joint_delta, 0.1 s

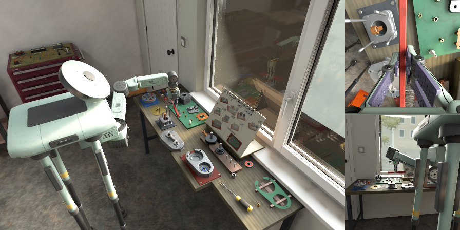R joints -73 112 90 87 68 91 -91, 716 252 176, 0 0 -100, 97 -23 0, 10. Torso joints 591. Base. Camera 99 -1100 1209, 32 73 -60, 90 -44 -4

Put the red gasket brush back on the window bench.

R500500500499500500501490 B512530500
